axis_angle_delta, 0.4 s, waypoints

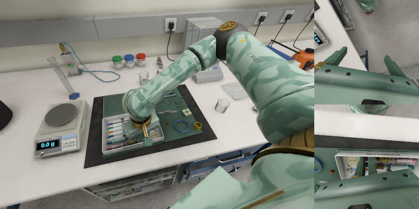R 393 -138 32, 0 0 -100, 4 100 0, 10. L 342 382 237, 0 -1 -100, -57 82 0, 110. Base. Camera 150 -43 506, 57 -37 -73, -54 -84 0

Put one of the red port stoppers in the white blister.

right position: 0.0 0.0 -0.1; rotation: -0.98 -0.20 -0.01 0.7; gripper: 2.5
left position: 0.0 0.0 0.0
base: 0.0 0.0 0.0
